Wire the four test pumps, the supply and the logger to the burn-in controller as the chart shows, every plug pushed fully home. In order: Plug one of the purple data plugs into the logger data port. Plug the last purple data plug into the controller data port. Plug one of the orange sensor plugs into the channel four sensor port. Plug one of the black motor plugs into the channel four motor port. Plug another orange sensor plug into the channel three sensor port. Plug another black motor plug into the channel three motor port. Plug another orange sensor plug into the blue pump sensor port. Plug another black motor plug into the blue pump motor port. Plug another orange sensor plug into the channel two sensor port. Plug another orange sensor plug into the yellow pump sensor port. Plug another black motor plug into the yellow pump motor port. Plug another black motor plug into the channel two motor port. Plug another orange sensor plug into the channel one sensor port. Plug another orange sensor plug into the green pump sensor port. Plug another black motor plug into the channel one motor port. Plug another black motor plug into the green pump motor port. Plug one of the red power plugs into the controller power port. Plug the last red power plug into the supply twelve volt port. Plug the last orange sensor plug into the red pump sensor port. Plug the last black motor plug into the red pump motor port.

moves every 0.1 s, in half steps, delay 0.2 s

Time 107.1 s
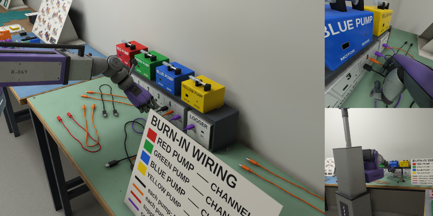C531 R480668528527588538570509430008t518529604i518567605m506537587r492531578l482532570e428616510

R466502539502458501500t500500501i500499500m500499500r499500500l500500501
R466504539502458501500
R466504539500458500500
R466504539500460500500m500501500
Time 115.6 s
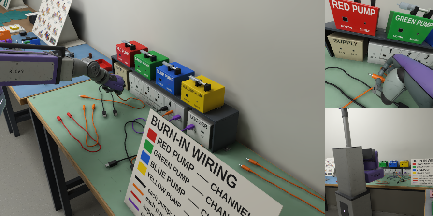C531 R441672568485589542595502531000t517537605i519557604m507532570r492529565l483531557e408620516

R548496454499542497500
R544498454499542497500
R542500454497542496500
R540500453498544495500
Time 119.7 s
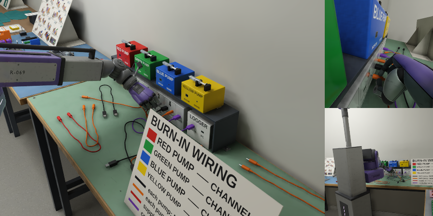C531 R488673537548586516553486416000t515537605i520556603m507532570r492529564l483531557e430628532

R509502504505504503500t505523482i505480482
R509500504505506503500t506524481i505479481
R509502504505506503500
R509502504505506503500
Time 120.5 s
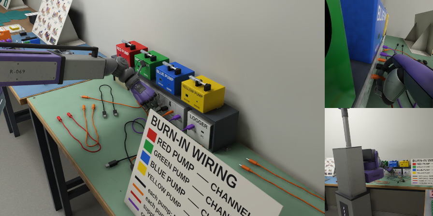C531 R489673538547586518548492412000t514537605i520556603m507532570r492529564l483531557e433627534

hold
R513504506
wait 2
R504500500496490498500
R495498496491480496500t506518487i504483487
R495498496t502507496i501494496r500500499
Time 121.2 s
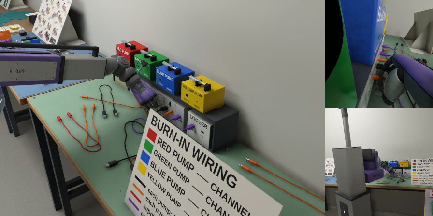C531 R489673538548586518546493412000t513538604i519556603m507532570r492529564l483531557e434627534

R497498496496492500500t499500500i500501500r500500501
Rt498499499r499500500
R499500497500500500500i500501500r500500499
Rt499499499r500500499
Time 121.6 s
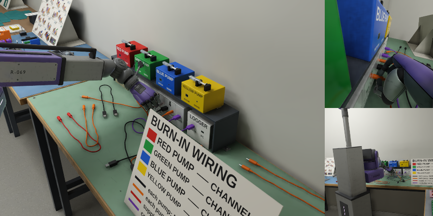C531 R489673538548586519554489417000t515537605i519557603m507532570r493529564l483531557e431627532

Rt499497500i499503501
Rt500493500i499507502m500500504r500500503l500499503
Rt503493501i499508502m500501507r499501507l499500505
Rt503498500i499505501m500500509r499501505l499501510
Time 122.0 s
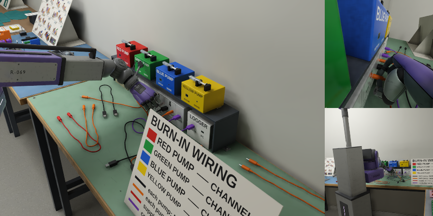C531 R489673538548586519554488417000t513535605i519559603m507532570r493529565l483531557e431627532

Rt503501499i500501500m499502510r499500503l500501506
Ri500499500m499503509r500501503
Rm500503505r500501503l500501502
Rm500501503r500501503l500501502
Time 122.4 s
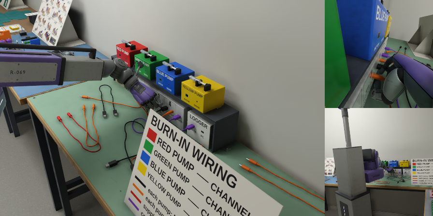C531 R489673538547586519554488417004t516530605i518566605m507533580r492530571l482531565e431627531

Rm500501502r499501503l500501502
Rr499501503l500501502
R493488492500498500500t501498500i500501500l500501502
R480470482499494502500r500500502
R472460471498486504500t500499500l500500501
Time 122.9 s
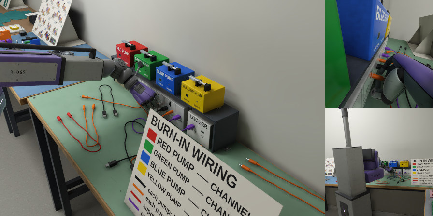C531 R489673538547586519554488417005t517531604i518565605m506536586r491531577l482532567e431627531

R473466467497474507500l501500503
R482478469494464508500
R489488472492460507500l500500501
R494494475492460507500t500499500i499501500l500500501
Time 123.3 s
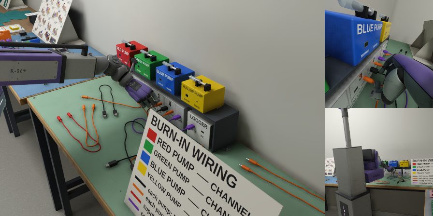C531 R484667533542588523565489425007t517529604i518566605m506536586r491531578l482533570e427621524

R498496477492458507500
R500498478493458505500i500501500
R501498480493460505500
R500500482491460505500
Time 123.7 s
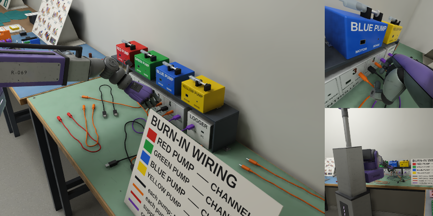C531 R482666528530591528584489446008t517529604i518567605m506536586r491531579l482532570e425618511

R502500481491460505500
R502500481491458505500
R502500481492458503500
R501502483490460502500
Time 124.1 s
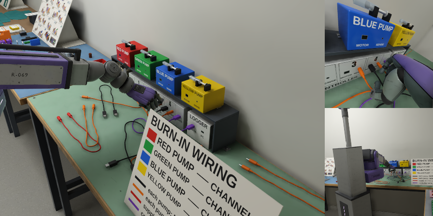C531 R482667525519594529595490472008t518528604i518567605m506536586r491531579l482532570e426617501

R500502482490460502500
R500500482491458500500
R501500480491458500500
R500502482491458500500
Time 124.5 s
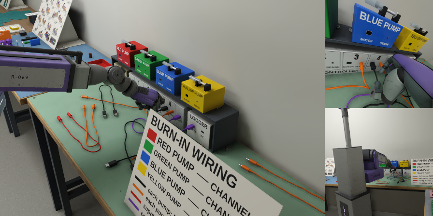C531 R482668522508596526599490504008t518528604i518567605m506536586r491531579l482532570e430616491

R501502485492458498500
R499502484492458498500
R500500482492458498500
R497500483492458498500t500499500i500501500
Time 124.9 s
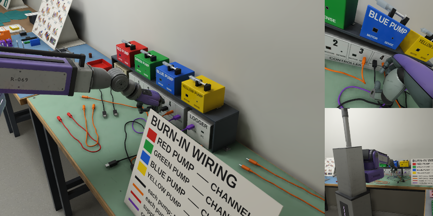C531 R482668519503597523595491529008t518528604i518567605m506536586r491531579l482532570e434615485

R498500481495458497500
R498502481495458497500
R498502481495458497500
R498502481495458497500
